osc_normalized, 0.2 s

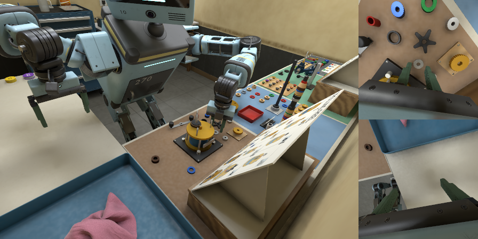R 295 -439 211, 0 0 -100, 0 -100 0, 110. L 495 79 31, 0 0 -100, 88 47 0, 35. Base. Camera 862 -513 577, -57 55 -61, 66 75 6

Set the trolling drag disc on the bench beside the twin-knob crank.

[0.000, 0.000, 0.000, 0.000, 0.000, 0.000, -1.00, -0.012, -0.056, 0.232, -0.002, -0.002, -0.356, 0.37, 0.000, 0.000, 0.000]
